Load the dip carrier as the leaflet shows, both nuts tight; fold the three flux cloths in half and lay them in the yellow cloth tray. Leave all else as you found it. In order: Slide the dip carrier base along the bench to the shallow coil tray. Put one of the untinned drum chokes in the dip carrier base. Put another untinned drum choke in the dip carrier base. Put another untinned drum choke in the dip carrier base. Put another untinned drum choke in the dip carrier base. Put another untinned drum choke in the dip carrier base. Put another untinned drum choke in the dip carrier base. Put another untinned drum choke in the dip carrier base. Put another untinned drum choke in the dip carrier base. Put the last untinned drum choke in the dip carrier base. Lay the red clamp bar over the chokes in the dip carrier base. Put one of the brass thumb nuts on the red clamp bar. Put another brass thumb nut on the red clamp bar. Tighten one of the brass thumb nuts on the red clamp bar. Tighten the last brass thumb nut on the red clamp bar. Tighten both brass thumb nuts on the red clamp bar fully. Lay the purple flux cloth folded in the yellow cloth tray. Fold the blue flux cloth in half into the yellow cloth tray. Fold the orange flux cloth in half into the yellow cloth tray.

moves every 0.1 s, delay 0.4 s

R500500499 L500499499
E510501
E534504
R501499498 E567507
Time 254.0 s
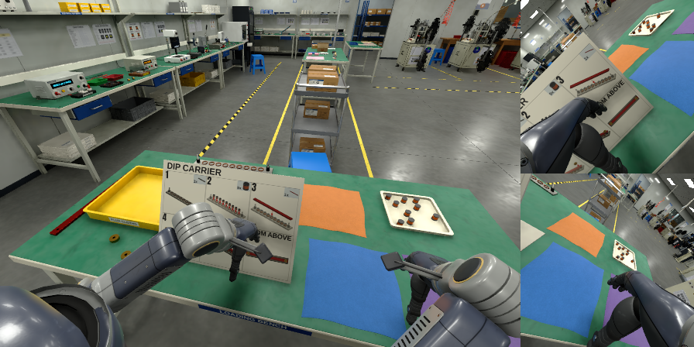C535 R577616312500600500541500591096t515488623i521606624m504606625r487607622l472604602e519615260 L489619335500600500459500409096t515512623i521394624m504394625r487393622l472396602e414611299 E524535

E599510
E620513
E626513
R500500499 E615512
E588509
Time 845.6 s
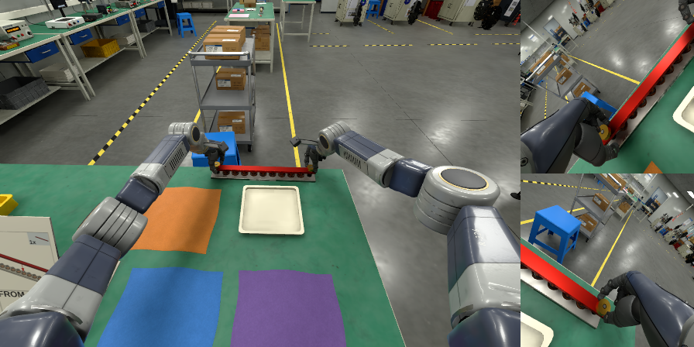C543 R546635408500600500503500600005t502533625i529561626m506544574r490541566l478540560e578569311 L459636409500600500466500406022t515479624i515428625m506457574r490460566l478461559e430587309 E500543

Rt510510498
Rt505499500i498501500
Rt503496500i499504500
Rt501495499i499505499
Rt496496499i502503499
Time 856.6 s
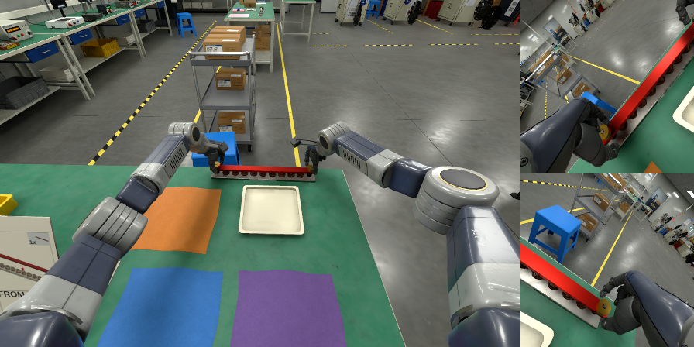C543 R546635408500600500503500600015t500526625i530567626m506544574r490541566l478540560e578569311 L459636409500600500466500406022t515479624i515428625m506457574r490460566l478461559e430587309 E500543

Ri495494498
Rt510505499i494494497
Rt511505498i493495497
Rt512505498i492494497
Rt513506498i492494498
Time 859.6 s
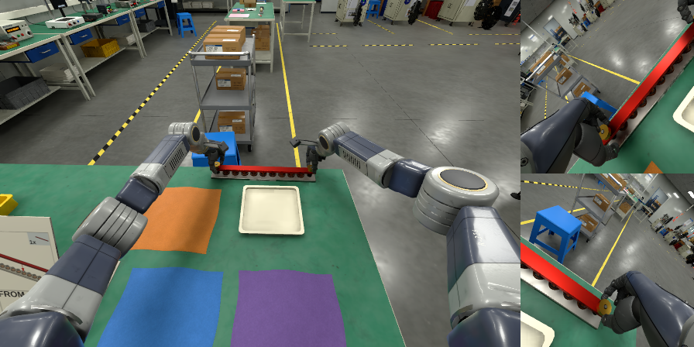C543 R546635408500600500502500600010t506529624i520564626m506544574r490541566l478540560e578569311 L459636409500600500466500406022t515479624i515428625m506457574r490460566l478461559e430587309 E500543

Rt507495500
Rt503496500i499504500
Rt499498500
hold
Rt499500500
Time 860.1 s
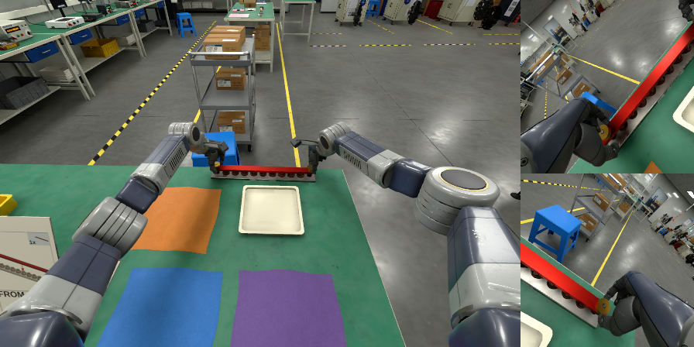C543 R547635408500600500503500600015t514526625i515567626m506544574r490541566l478540560e578569310 L459636409500600500466500406022t515479624i515428625m506457574r490460566l478461559e430587309 E500543

hold
Rt499500499i500501499m500499500r500499500
Rl501499500
Rt499506500i500492500
Rt500504500i500495500
Rt500504500i500494500
R500500498i501496499
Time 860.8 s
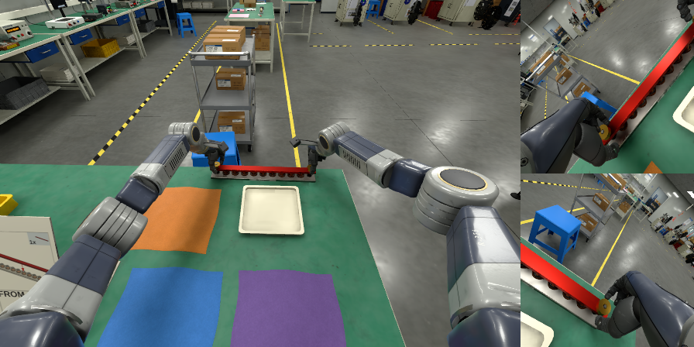C543 R546635408500600500503500600020t516522625i515571626m506544574r490541566l478540560e578569311 L459636409500600500466500406022t515479624i515428625m506457574r490460566l478461559e430587309 E500543

Rt501511497i502486496m500500498r500500498l500500498
Rt502521494i504477493m500500497r500500497l500500497
Rt502525492i504473490m500500497
Rm500500497r500500497l501500497
Ri505474490m500500497r500500497
Rm500500497r500500497l501501498
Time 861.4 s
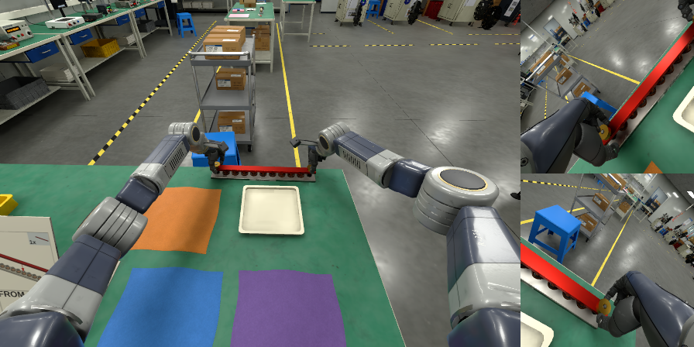C543 R546636408500600500503500600013t515527624i515566625m506543573r490540565l479539559e578569311 L459636409500600500466500406022t515479624i515428625m506457574r490460566l478461559e430587309 E500543

Rm500500497r500500497l500500498
hold
Rm500500497r500500497l500500498
hold
Rm500500497r499501498l500501498
hold
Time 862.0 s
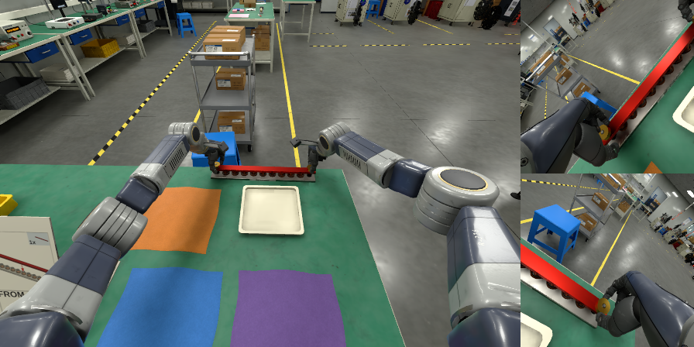C543 R547636408500600500504500600012t517527624i518566626m507544567r491540560l479539554e578569311 L459636409500600500466500406022t515479624i515428625m506457574r490460566l478461559e430587309 E500543

hold
R498499498500501500500m500501499r500501499l500501499
R498499498500503500500
R497499498500505500500
R497499498500505500500t501524492r500502499l500501500
R498499498500504500500
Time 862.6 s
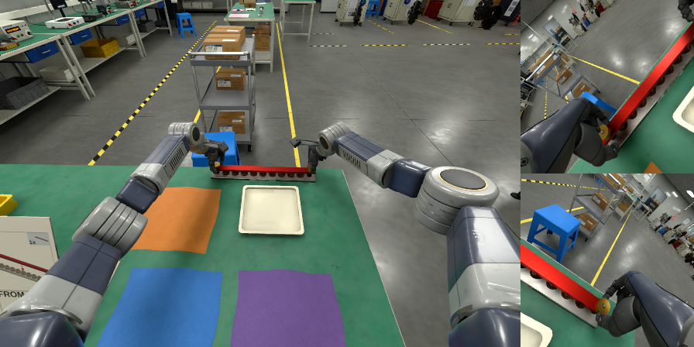C543 R547636408500600500504500600012t517527624i518566626m507544564r490540557l479540552e578569311 L459636409500600500466500406022t515479624i515428625m506457574r490460566l478461559e430587309 E500543

R498499498500504500500
R498499498500505500500
R498499498500505500500
R498499498500505500500t504524492
R498499498500505500500
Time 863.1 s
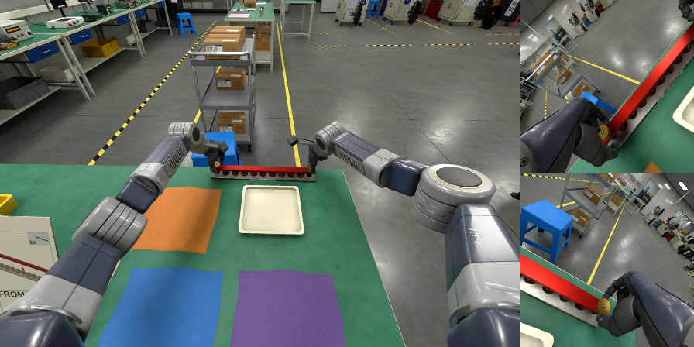C543 R547636408500600500513500599012t516527624i519565626m507545563r490543556l478542551e576568311 L459636409500600500466500406022t515479624i515428625m506457574r490460566l478461559e430587309 E500543

R498499499500505500500
R498499498500505500500
R499499498500505500500t507525492
R499499498500505500500
R499499498500505500500
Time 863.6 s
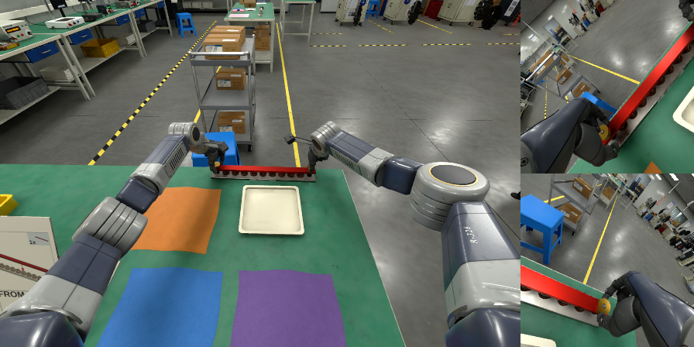C543 R547636408500600500523500597012t514528624i519565626m507545563r490543556l478542551e575568312 L459636409500600500466500406022t515479624i515428625m506457574r490460566l478461559e430587309 E500543

R499499498500505500500
R499499499500505500500t509524492
R499499499500505500500
R499499498500504500500t510525491
R499499498500503500500
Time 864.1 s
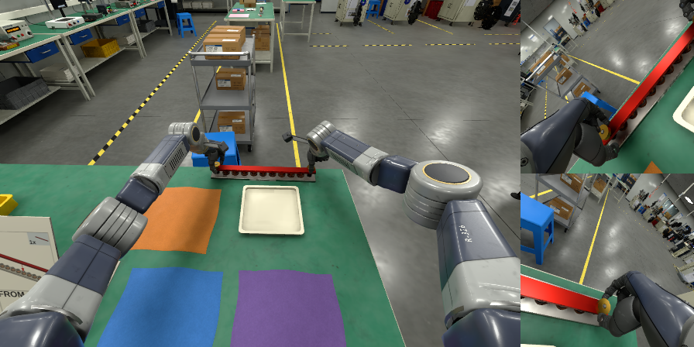C543 R547636408500600500532500595011t514528624i520565626m507545563r490543556l478542551e573568313 L459636409500600500466500406022t515479624i515428625m506457574r490460566l478461559e430587309 E500543

Rt511524491
R499499498500502500500
R499499499500502500500
R499499499500502500500
R500499498500500500500t511525491
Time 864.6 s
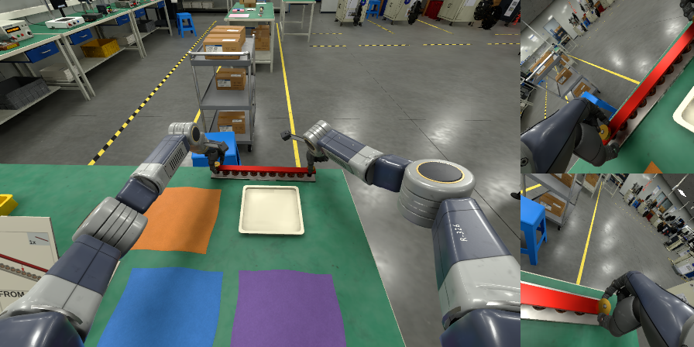C543 R546636408500600500539500592011t514528624i520565626m507545563r490543556l478542551e570567313 L459636409500600500466500406022t515479624i515428625m506457574r490460566l478461559e430587309 E500543

hold
hold
hold
hold
R500499498t511529488i501471487
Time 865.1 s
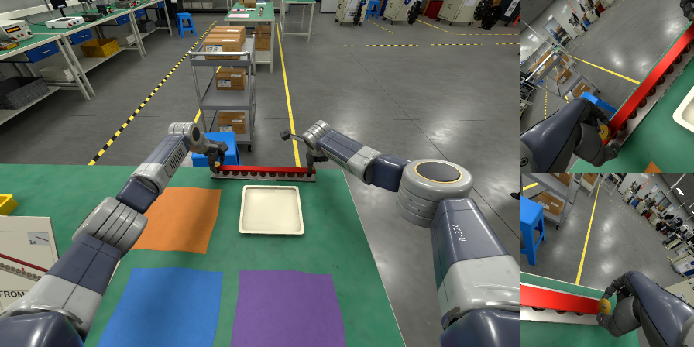C543 R547636408500600500540500592011t516528624i520564626m507545563r490543556l478542551e570567313 L459636409500600500466500406022t515479624i515428625m506457574r490460566l478461559e430587309 E500543

R501499498t511535485i502465483
Rt511536484
Ri507467485
Rt509536483
hold
R500499498500503500500
R500499498500505500500
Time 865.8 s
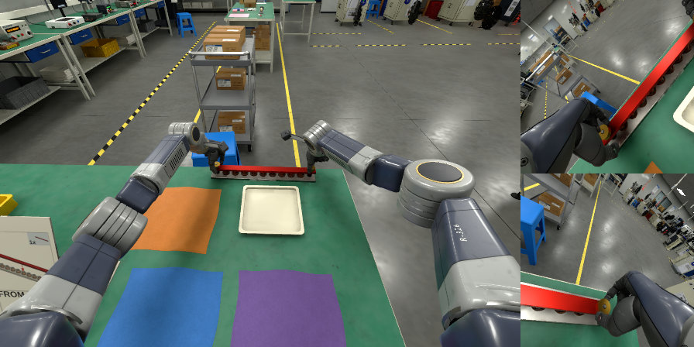C543 R547636408500600500540500592011t519528624i515564625m507545563r490543556l478542551e570567313 L459636409500600500466500406022t515479624i515428625m506457574r490460566l478461559e430587309 E500543

R500499498500506500500t507535484i507466484
R500499498500507500500
R500499498500507500500
R501499498500506500500
R501499498500506499500
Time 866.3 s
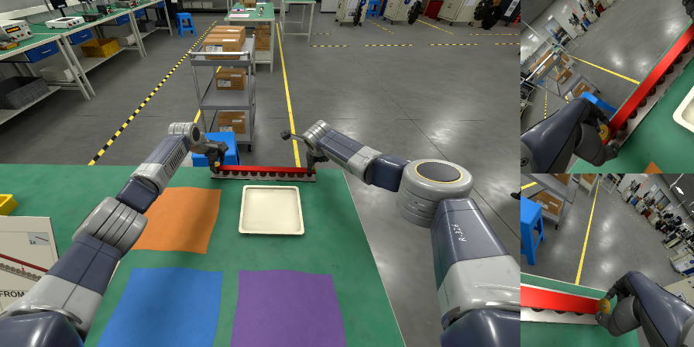C543 R547636408500600500542500591011t519529624i515564625m507545563r490543556l478542551e570567313 L459636409500600500466500406022t515479624i515428625m506457574r490460566l478461559e430587309 E500543

R501499498500506499500
R501499498500506500500
R501499498500507500500
R501499498500507500500
R501499498500506500500
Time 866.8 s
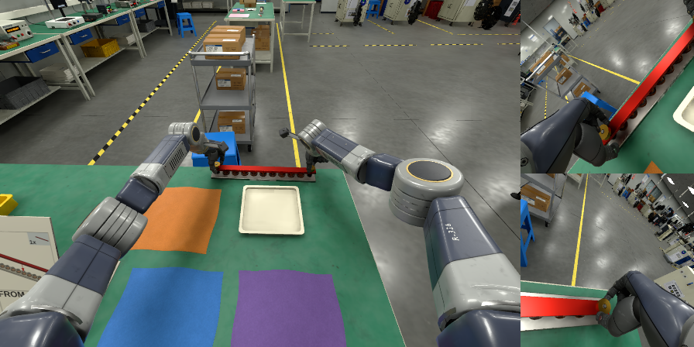C543 R547636408500600500551500586011t517529624i515564625m507545563r490543556l478542551e566568314 L459636409500600500466500406022t515479624i515428625m506457574r490460566l478461559e430587309 E500543

R501499497500504500500
hold
R501499498
hold
hold
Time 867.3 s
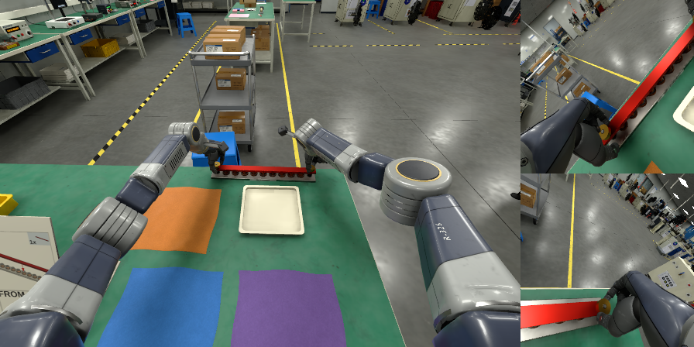C543 R547636408500600500559500581011t516528624i515564625m507545563r490543556l478542551e563568315 L459636409500600500466500406022t515479624i515428626m506457574r490460566l478461559e430587309 E500543

Rt508527490i505473489
Rt503510498i501490498
Rt500499500i501501500
Rt500498500i500502500
Rt500498500i500503500
Rt501497500i500504500
Rt500490500i500510500m500499505r500500503l501498502
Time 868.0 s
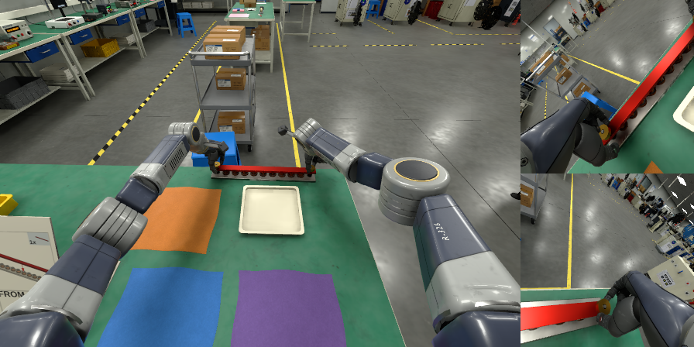C543 R547635408500600500560500580013t515527624i515565626m507545563r490543556l478542551e563568315 L459636409500600500466500406022t515479624i515428626m506457574r490460566l478461559e430587309 E500543

Rt500492500i500508500m500500506r500499504l501497503
Rm500500507r500498507l501498506
Rt500499500m500500506r500499504
Rm500499505r499501503l500500503
Rr500500502l500500502
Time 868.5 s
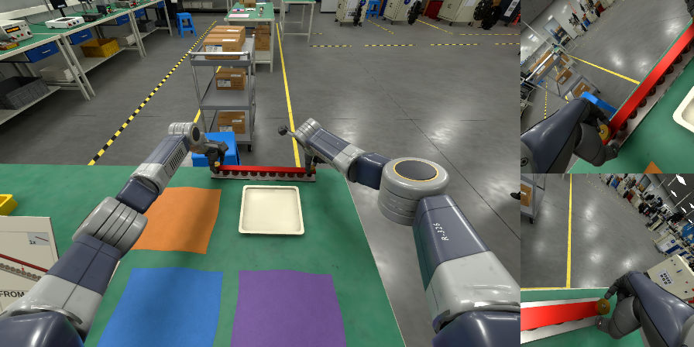C543 R547636408500600500561500579024t516520624i515574626m507544566r490543557l478541552e562568315 L459636409500600500466500406022t515479624i515428626m506457574r490460566l478461559e430587309 E500543

Rr500500502l500500502
hold
Rr500499501l500500501
Rr500499501
hold
Rr500500501
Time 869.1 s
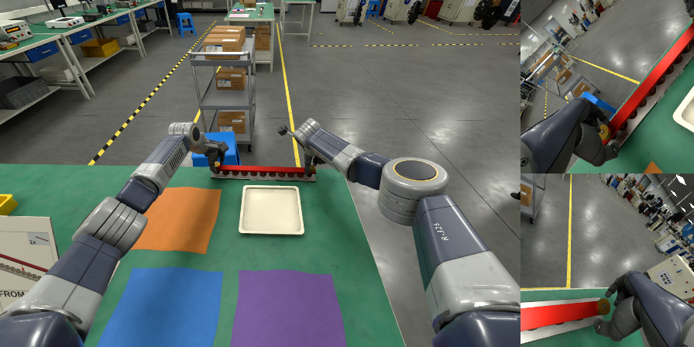C543 R547636408500600500561500579028t515517624i515576626m507543574r490541564l479539559e562568315 L459636409500600500466500406022t515479624i515428626m506457574r490460566l478461559e430587309 E500543

Rr500500501
Lt500504500i500496500
R500499498500498500500 L500499500500498500500
R500499498500496500500 L499499502500495500500i500497500
R500499498500494500500 L499499503500493500500
R500499498500492500500 L499499503500490500500
R500499498501491500500 L499498502501487500500
R500499499501489500500 L498498500501486500500
R500499499500488500500 L498499499500485500500
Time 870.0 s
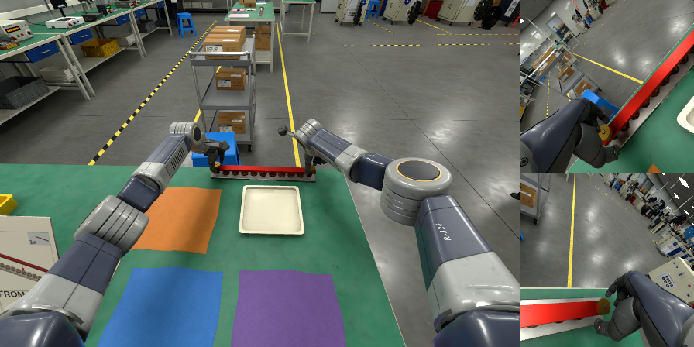C543 R547636408500600500557500582028t515517624i515576626m507543574r490540566l478539559e563568315 L459636410500600500471500404027t515482624i515424626m506457574r490460566l478461559e431586309 E500543

R499499498500488501500e509500498 L498499500500484500500
R500499498500488501500 L499499500500484500500
R500499499500487500500 L499499499500485500500
R499500499500487500500 L499499499500485501500
R500499498500488500500 L498500500500485500500
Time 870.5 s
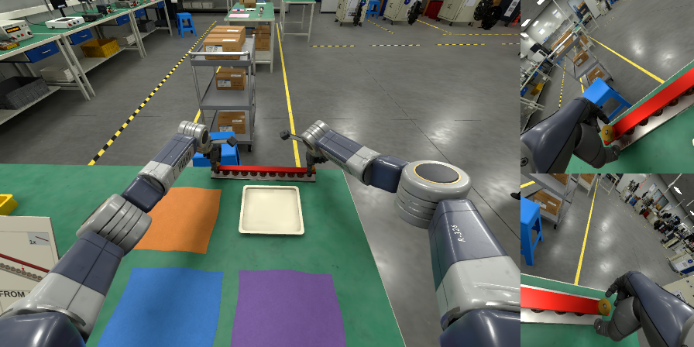C543 R547636408501600500540500592028t515517624i515576626m507543574r490540566l478539559e570568313 L458636411500600500496500400027t515483624i515424626m506457574r490460566l478461559e432586310 E500543

R500498499501490501500 L498500499500486500500
R500499499501492501500 L498499498500489500500
R499500498500494500500 L499499499500492500500
R499499498500496500500 L499499499500494500500
R499499499500498500500
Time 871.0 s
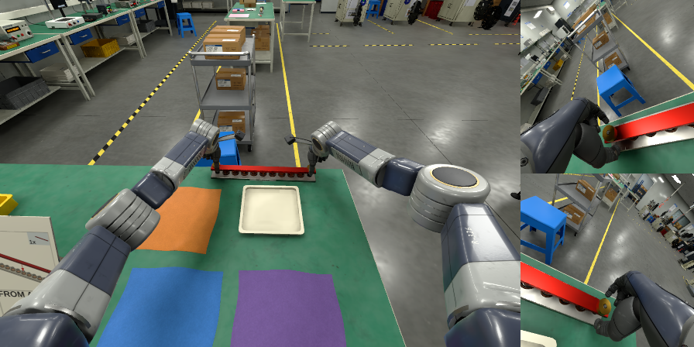C543 R546635408500600500518500598028t515517624i515576626m507543574r490540566l478539559e575569312 L457636412500600500525500403027t515483624i515424626m506457574r490460566l478461559e436584311 E500543

R500499499500499500500
hold
R500499498
Rt500504500i500495500 Lt500495500i500505500
Rt500505500i500494500
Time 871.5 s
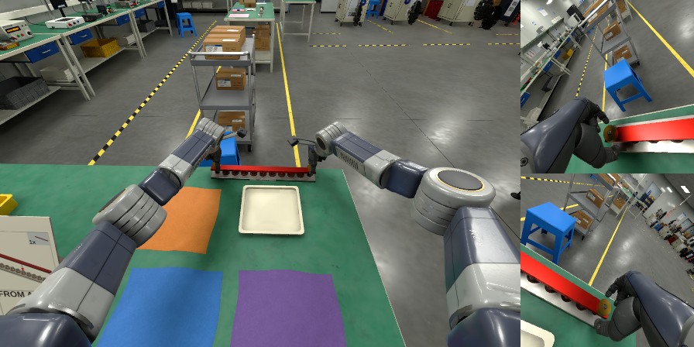C543 R546635408500600500509500600028t515517624i515576626m507543574r490540566l478539559e577570311 L456636412500600500537500407027t515483624i515424626m506457574r490460566l478461559e439582312 E500543

Ri500494500 Lt500495500i500506500
Rt500504500i500494500 Lt500496500i500506500
Rt500504500i500494500 Lt500497500i500506500
Rt500504500i500494500 Lt500497500i500506500
Rt500504500i500498500 Lt500497500i500501500
Rt499501500 Lt500496500
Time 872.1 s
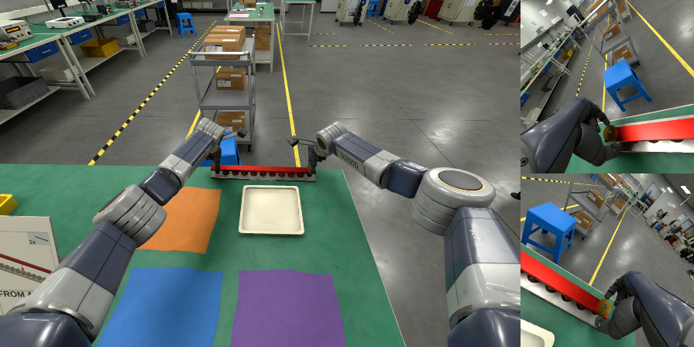C543 R546635408500600500509500600021t516521624i515571626m507543574r490540566l478539559e577570311 L456636412500600500536500407020t515478624i515429626m506457574r490460566l478461559e439582312 E500543

Rt500513497i502484495m500500499r500500499l501500499
Rt502527491i505470488m500500497r500500497l501500497 Lt500495499i501510498
Rt504536485i507461481 Lt501481494i503524492m500500497r500500498l501499498
Ri507463482m500500497r500500497 Lt503468487i506535484r500500497
Rt504536485i507463482m500500497r500500497l501501498 Lt503465485i507536482m500500497l501499497
Rm500500497l501501498 Lt503465484i507536482m500500497r500500497
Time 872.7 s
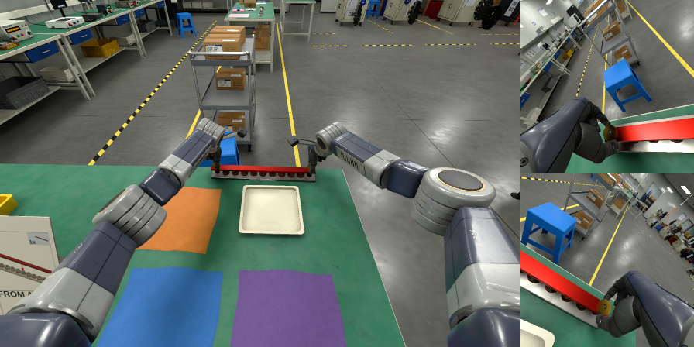C543 R546635408500600500509500600014t515526624i515566626m507543573r490540566l479539559e577570311 L457636412500600500536500407014t516473624i515432626m506457574r490460566l478461559e439582312 E500543

Rt502531487i505467484m500500497r500500497l500500498 Lm500500497r500500497l501500498
Rt503534485i506464482m500500497r500500497l500500498 Lm500500497r500500497l500500498
Rm500500497l500500498 Lt503465485m500500497r500500497l500500498
Rm500500497r500501497l500501498
Rm500501498 Lm500500497r500499497l500499498
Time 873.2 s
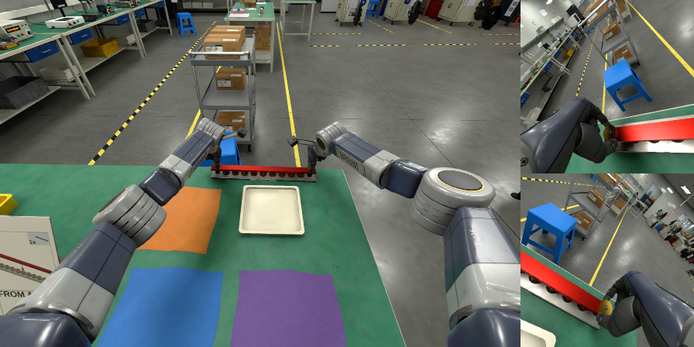C543 R546635408500600500509500600010t516528624i516564625m507543568r490540561l479540555e577570311 L457636412500600500537500407011t516471624i515435625m507456570r490460562l479460556e439582312 E500543

hold
Rm500501499r499501499l500501499 Lm500500497r500499498l500499498
hold
hold
Rr500502499 Lm500499499r500499499l500499499
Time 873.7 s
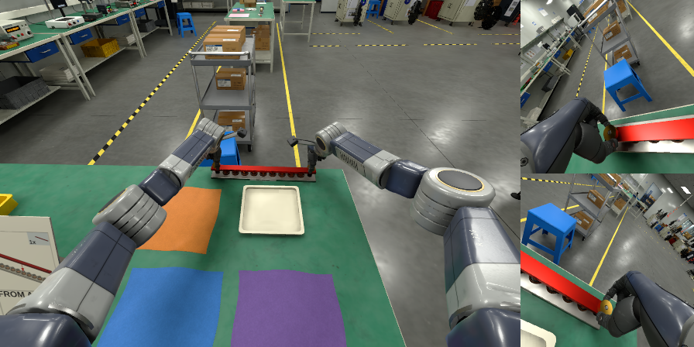C543 R546636408500600500509500600010t517528624i516564625m507544564r490541557l479541552e577570311 L457636412500600500537500407011t516472624i515435625m507456566r490460558l478459553e439582312 E500543

hold
hold
Lt502465485r499498499
hold
L501498497
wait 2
R503499498500503500500 L501498497500503500500
R503499498500506500500 L501498497500506500500
R503499498500507499500 L501498498501507500500
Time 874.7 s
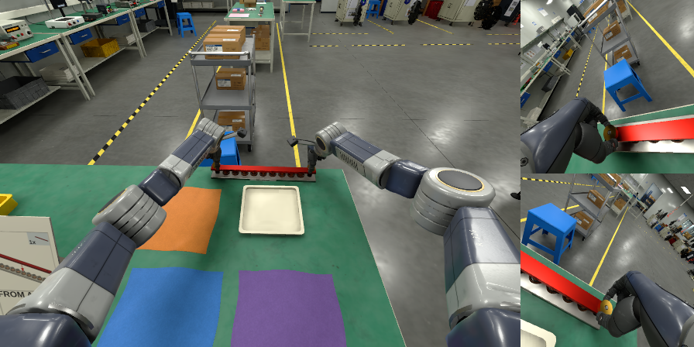C543 R546636408500600500509500600010t517529624i516563625m507545563r490543556l478541551e577570311 L457636412500600500537500407011t516471624i515435625m507455563r489457556l478458551e439583312 E500543

R503499497500507499500 L501498498501507500500
R503499497500507500500 L501498497500507500500
R503499498500507500500e492496503 L501498498500507500500
R504499498500508500500 L501498498500507500500
R504499497500508500500 L501498497500507500500
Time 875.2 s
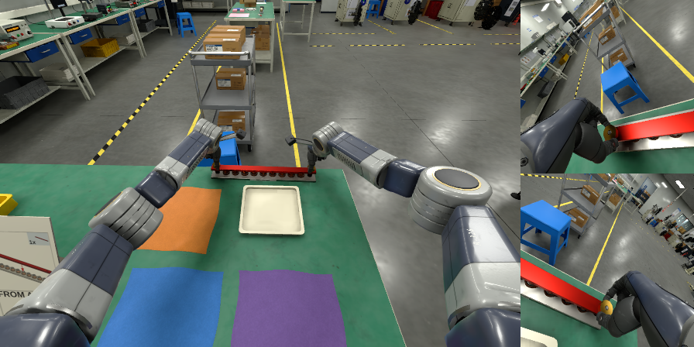C543 R546636408500600501516499599010t516529624i516563625m507545563r490543556l478541551e576569311 L457636412500600500529500404011t517471624i515435625m507455563r489457556l478458551e438584311 E500543

R504499497499507499500 L502498498500507500500t497465485i507537482
R504499497499507499500 L502498498500507500500
R504499497500508500500 L502498497501507500500
R505499497500508500500 L502498497501508500500
R505499497499508499500 L502498498500508500500
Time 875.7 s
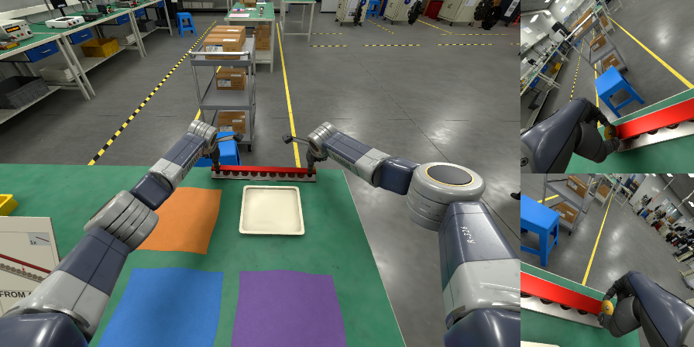C543 R546636408499600501528499596010t514529623i517563625m507545563r490543556l478541551e574568312 L457636412500600500518500402011t520471624i515435625m507455563r489457556l478458551e435585311 E500543

R505499497499508499500t509533486 L502498498500507500500t495466485
R505499497500508500500 L502498498500507500500
R505499497500507500500 L502498498500507500500
R506499496499505499500 L502498498500505500500
Rt511533485i505465482 Lt493466485i507538481
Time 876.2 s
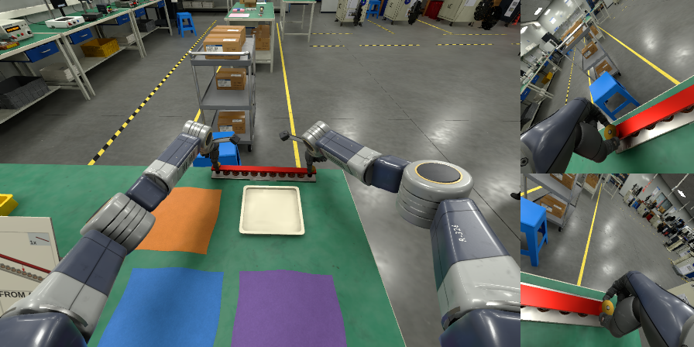C543 R545636408500600500540500592009t512529623i517563625m507545563r490543556l478541551e571568313 L457636412499600500505500400011t521471624i515435626m507455563r489457556l478458551e434586310 E500543

hold
hold
R505499498
hold
Rt511535484i505468483 Lt491466485
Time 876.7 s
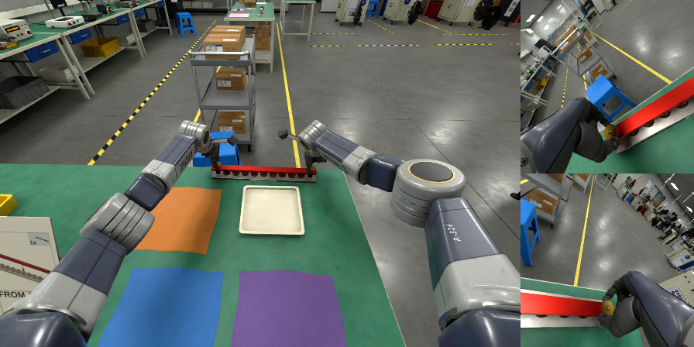C543 R545636408500600500546500589009t512529623i517562625m507545563r490543556l478541551e568568314 L457636412500600500499500400011t521471624i515435626m507455563r489457556l478458551e434586310 E500543

hold
hold
R501499498500500500500
hold
Rt512536484i506469484
Lt490466484i507539480
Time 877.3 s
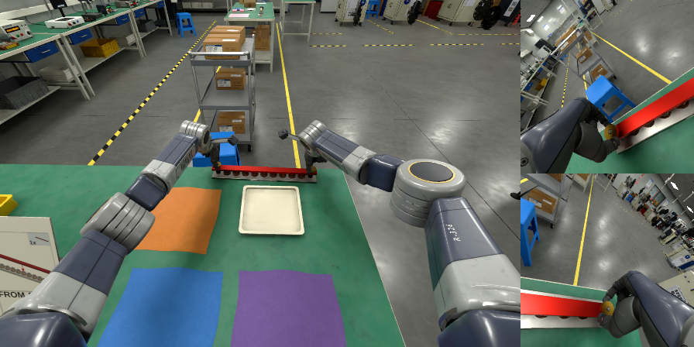C543 R546636408500600500546500589010t513528624i517561625m507545563r490543556l478541551e568568314 L457636412500600500499500400011t521471624i515435626m507455563r489457556l478458551e434586310 E500543

Rt507534484i506469484
Rt495514494i505476487
hold
Rt493512494i504478488 Lt490467485
Rt495513493i504478487 Lt491471488i506534484
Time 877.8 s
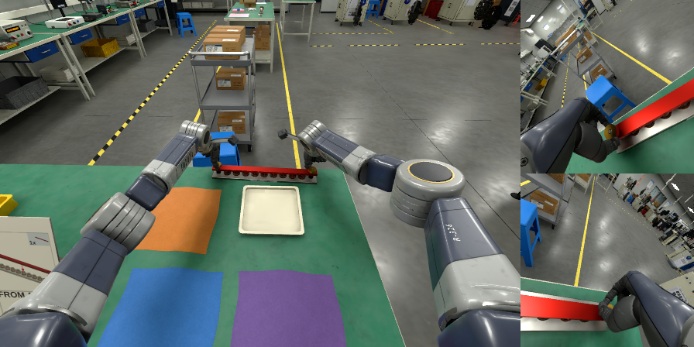C543 R546636408500600500545500589000t525548617i517551621m507545563r490543556l478541551e567568313 L457636412500600500498500400011t520471624i515435625m507455563r489457556l478458551e434586310 E500543

Rt496505497i502487493m500500501r500499501l500500501 Lt495487496i503515495
Rt493483504i498511503m499499505r500498504l501499503 Lt500501500i500499500
Rt491467506i495531506m499498508r500499506l501498507 Lt500502500i500498500
Rt492466505i495532505m500499508r500498508l500499504 Lt499503500i500498500
Rt492475502i496525502m500499504 Lt499504500i500497500
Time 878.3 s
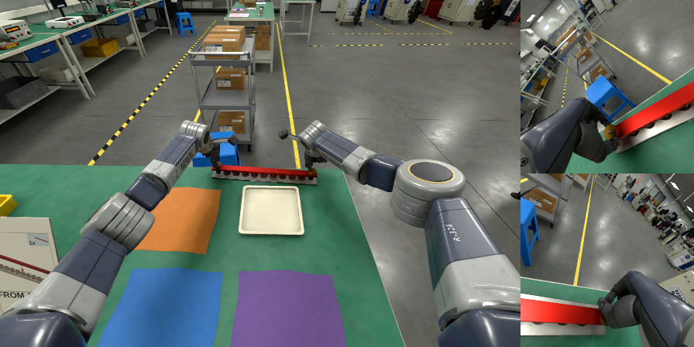C543 R546636408500600500546500589000t528550617i518547621m507545563r490543556l478541551e568568313 L457636412500600500499500400011t519471624i515435626m507455563r489457556l478458551e433586310 E500543

Rt492483501i499511500m500500502l500500502 Lt498510500i500491500m500501504r500502504l501502502
Rt496495501i500504500m500501502r500500502 Lt497513500i500488499m500502507r500501503l500501503
Rt499500501m500501502 Lt496510500i500492499m500501509r500502507l501502506
Ri500499499l500500501 Li500496500r500500504l500501504
Rt500502500i501499499 Lm499499504r500500504
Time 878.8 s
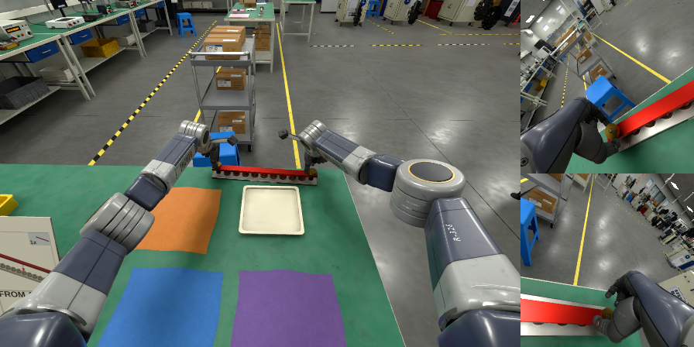C543 R546636408500600500546500589029t520516623i514578627m506543572r490540564l478540556e568568314 L457636412500600500498500400016t520474624i515430626m507455563r489457556l478458551e433586310 E500543

Lr500500502l500500502
Rl501499501 Lm500500502r500500502
Ri500499499 Lm500500501r500500502l501500502
Ri500499499
Lr500501501
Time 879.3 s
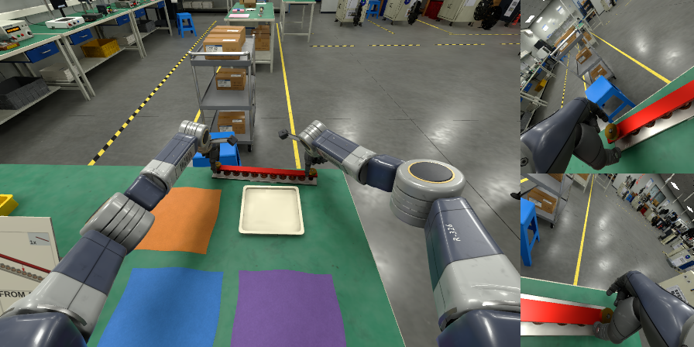C543 R546636408500600500546500589035t516512624i514581626m506543574r490540566l478540559e568568314 L457636412500600500498500400034t515487624i515419626m506456573r490459563l478460557e433586310 E500543

Ll500501501
Lr500501501
hold
Ll501500500
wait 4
R500499498500501500500
hold
hold
hold
R502493498 L500497498
R502486498 L500495498
R501481497501499500500 L500491498
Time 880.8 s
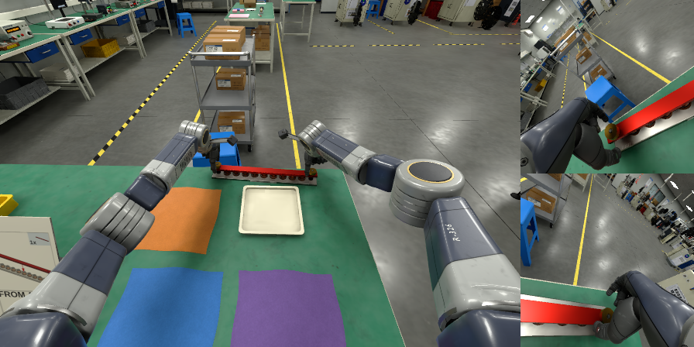C543 R546636408500600500547500588034t516513624i515580625m506544574r490540566l479539560e567568314 L457636412500600500498500400034t515487624i515419626m506456574r490460566l479461560e433586310 E500543

R500481496501497500500 L499489497
R500485495500492500500 L499487497
R498492495500487500500 L500486498
R498494495500485500500 L500487495
R498495495500485500500 L500489490
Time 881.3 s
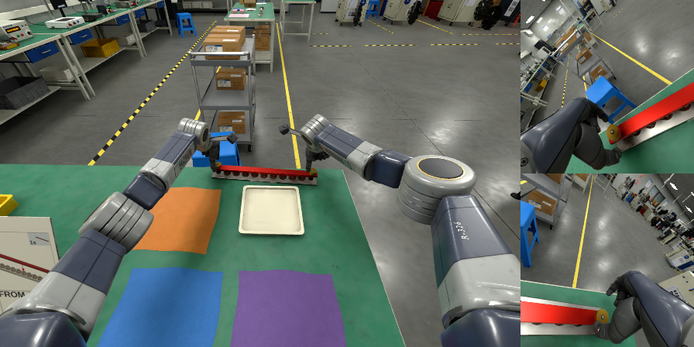C543 R546630408500600501546499589034t516513624i515580625m506544574r490540566l479539560e570566314 L457633412500600500498500400034t515487624i515419626m506456574r490460566l479461560e433585310 E500543

R498494495500485501500e512499495 L499491486500499500500
R497495495500485501500e509499497 L499493485
R498495496500487500500 L499494487500499499500
R498496496500490500500 L499495489
R498497496500492500500 L500495492500499500500
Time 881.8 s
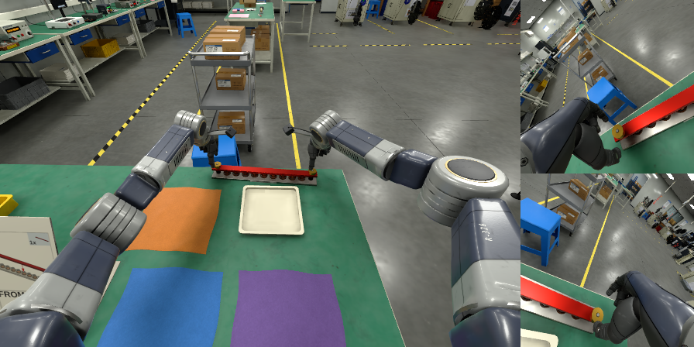C543 R545626406500600500522500598034t516513624i515580625m506544574r490540566l479539560e578564311 L456627409500600500498500400034t515487624i515419626m506456574r490460566l479461560e430585310 E500543

R500498497501495500500 L500497494
L500498496
R499499499500499501500
R499499499
hold
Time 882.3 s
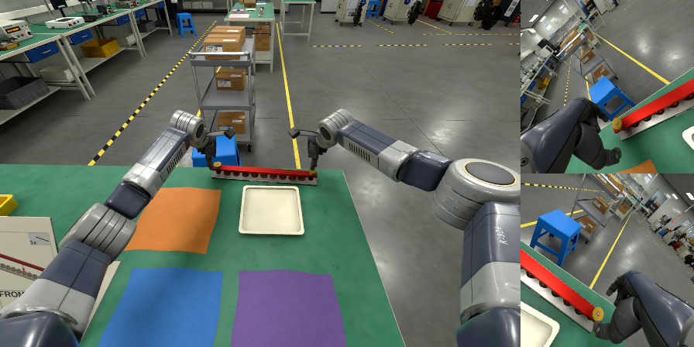C543 R544624404500600500502500600034t516513624i515580625m506544574r490540566l479539560e583564309 L456625404500600501500501400034t515487624i515419626m506456574r490460566l479461560e425589307 E500543

hold
hold
L500500499
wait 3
L500499499 B497499499
B487496498
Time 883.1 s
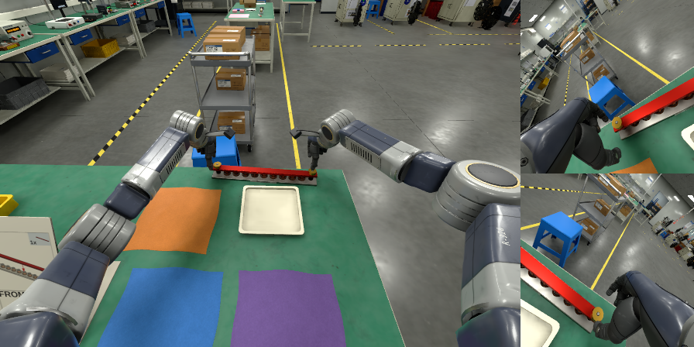C543 R544624404499600501500499600034t516513624i515580625m506544574r490540566l479539560e583564309 L456624404500600500500500400034t515487624i515419626m506456574r490460566l479461560e424589307 E500543

B473493496
B460490494
B450487493
L501497496 B445485492
B443485491
B445486492
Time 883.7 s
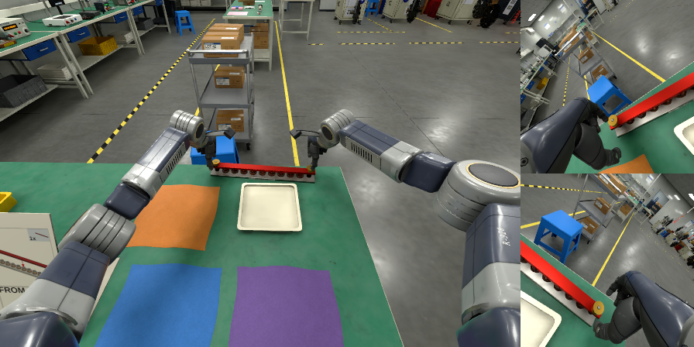C544 R544625403500600500500500600034t516513624i515580625m506544574r490540566l479539560e584564306 L456625403500600500500500400034t515487624i515419626m506456574r490460566l479461560e425589304 E500543

B451488493
B461490494
B473493496
B486496498
hold
